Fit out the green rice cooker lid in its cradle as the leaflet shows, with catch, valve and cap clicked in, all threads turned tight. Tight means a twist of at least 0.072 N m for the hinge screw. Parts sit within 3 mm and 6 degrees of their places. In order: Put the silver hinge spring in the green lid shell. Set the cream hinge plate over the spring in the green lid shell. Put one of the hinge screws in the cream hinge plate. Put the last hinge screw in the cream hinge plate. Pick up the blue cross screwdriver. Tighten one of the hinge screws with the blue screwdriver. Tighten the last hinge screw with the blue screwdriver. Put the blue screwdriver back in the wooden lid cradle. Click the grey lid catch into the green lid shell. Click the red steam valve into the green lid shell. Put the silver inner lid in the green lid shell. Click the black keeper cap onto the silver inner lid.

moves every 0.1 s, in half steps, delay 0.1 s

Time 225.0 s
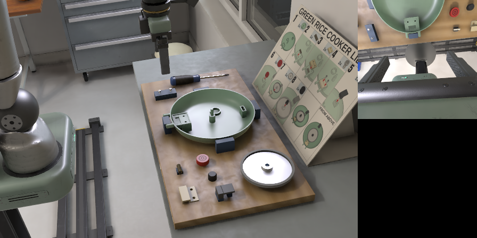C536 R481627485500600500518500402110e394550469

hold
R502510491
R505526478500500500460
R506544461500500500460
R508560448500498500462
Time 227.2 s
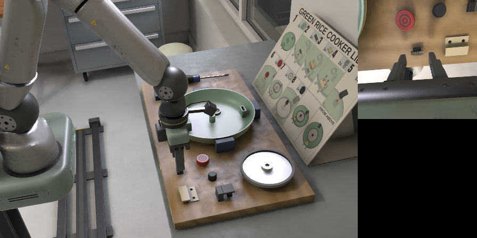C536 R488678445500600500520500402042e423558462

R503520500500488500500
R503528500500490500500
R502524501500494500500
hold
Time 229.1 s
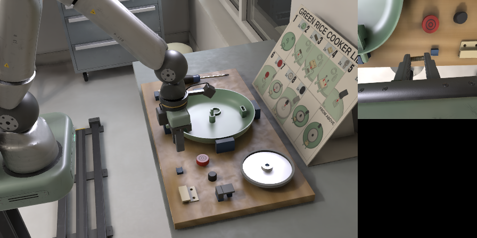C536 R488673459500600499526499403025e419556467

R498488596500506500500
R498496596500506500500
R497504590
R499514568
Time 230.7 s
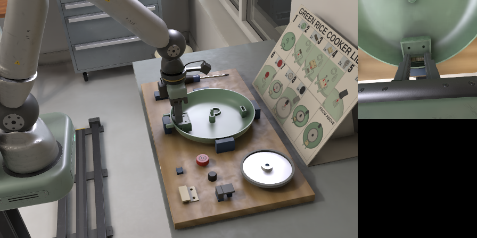C536 R487677491500600500520500402025e422558476

hold
hold
R500500500500500500510
R500500500500500500506
hold
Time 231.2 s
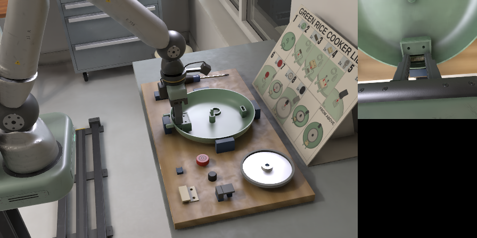C536 R487678491500600500520500402035e422558476

hold
hold
hold
R500480497
R500462490
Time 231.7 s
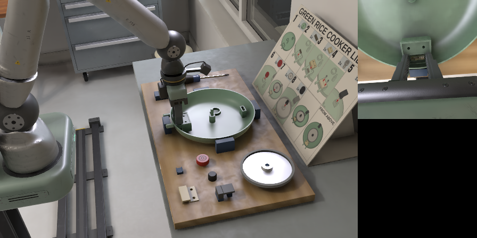C536 R487678491500600500520500402031e422558476

R503462461
R506470428500500500531
R505482410
R506494405
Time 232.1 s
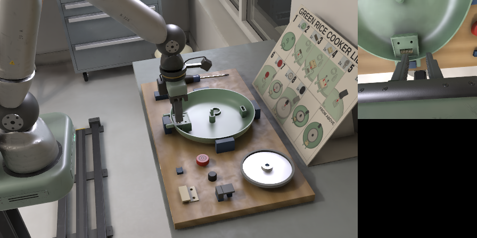C536 R488670482500600500520500402045e417556473

R506502405
R508504404
R506508405
R506512405
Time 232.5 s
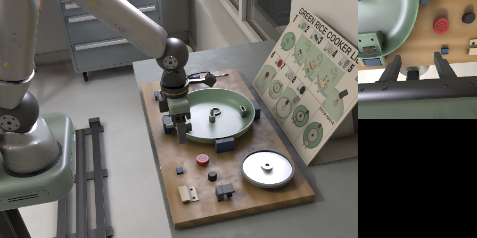C536 R489670461500600500520500402062e418556467

R505514404
R506518405
R507522408
R506526415
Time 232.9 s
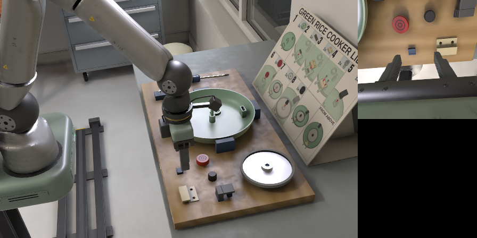C536 R491673439500600500520500402062e423558461

R504528434
R502526458
R501516480
hold
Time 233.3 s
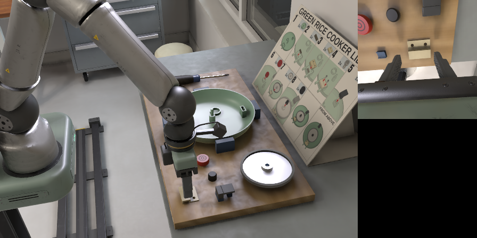C536 R492679425500600500520500402062e429562455

hold
hold
R502510501
R500522503
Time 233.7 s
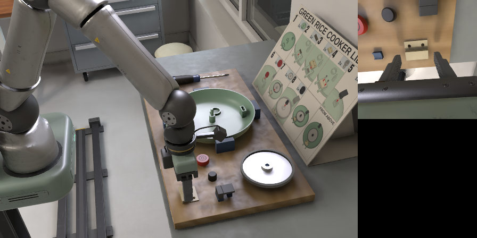C536 R492680424500600500520500402062e430562454

R499526502
R500522500
R500514500
hold
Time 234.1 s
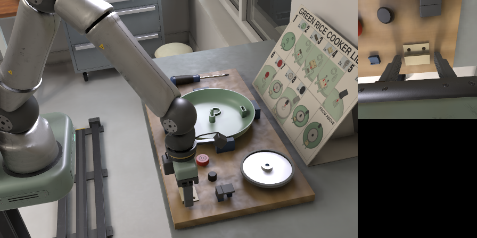C536 R492685424500600500520500402062e433564453

hold
R500500500500498500478
hold
hold
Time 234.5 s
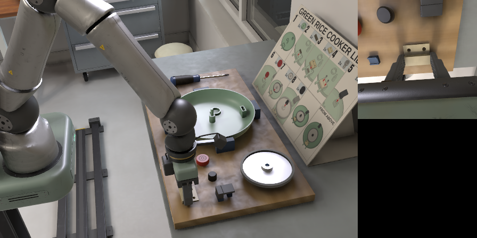C536 R492685424500600500521500402047e433564453

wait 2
R502500501500500500490
hold
R500500500
hold
R500496500
R500480500
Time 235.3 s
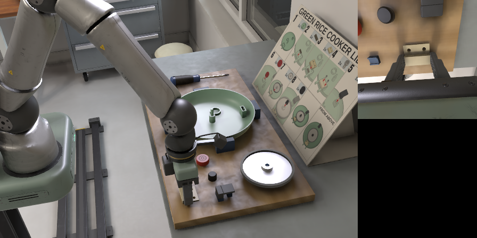C536 R492685424500600500521500402047e433564453

R499462507
R499456537
R498458567
R494464585
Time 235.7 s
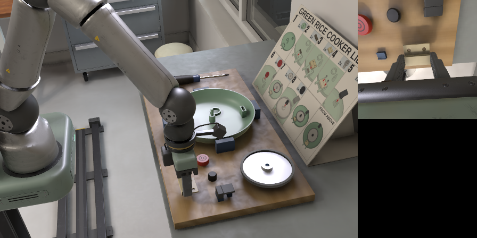C536 R492678428501600500521500402047e428561456

R493472592
R494480595
R495484596
R496488594
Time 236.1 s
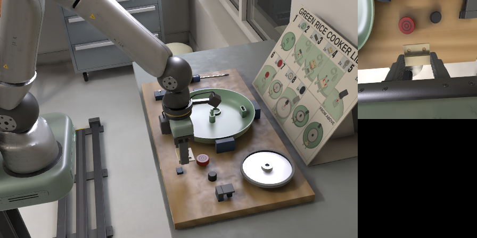C536 R490672448500600500521500402047e421557464

R495490596
R494494595
R494496595
R495502596
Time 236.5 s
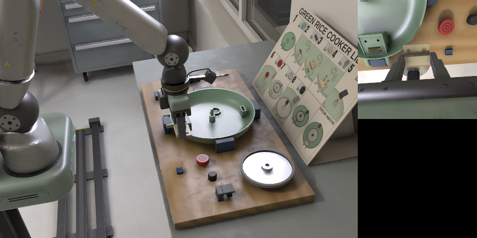C536 R489669469500600500520500402047e417556469

R495508590
R496514569
R498518544
R498512522
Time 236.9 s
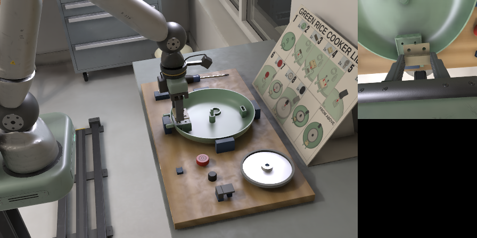C536 R488671488500600500521500402047e418556474

R499504507
hold
hold
R500514500
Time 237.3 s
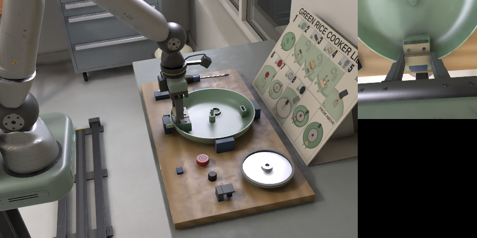C536 R488672491500600500521500402047e419557475

R500526500
R500526500
R500518500
hold
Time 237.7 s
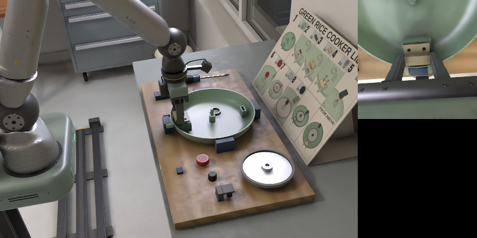C536 R488677491500600500521500402047e422558476

hold
R500502500500500500510
R500502500500500500507
hold
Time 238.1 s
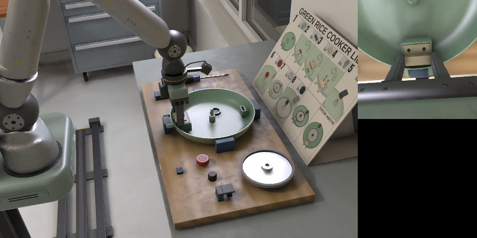C536 R488678491500600500521500402052e422558476

hold
hold
hold
R500482500
R499466507
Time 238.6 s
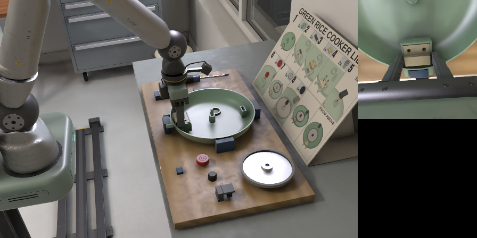C536 R488677491500600500521500402054e423558476

R496464537
R492474568500500500468
R488486585
R487494590
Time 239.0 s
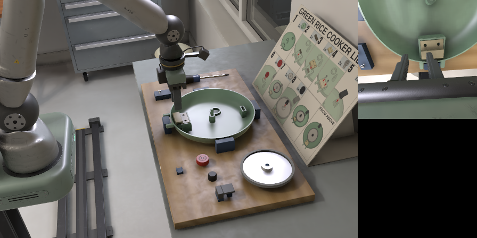C536 R486670501500600500521500402022e418557478

R486502591
R487506590
R489510588
R490514584
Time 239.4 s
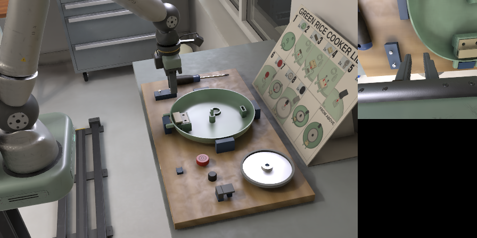C536 R484671522500600500521500402022e420558484

R490520564
R495520542
R499512520
hold
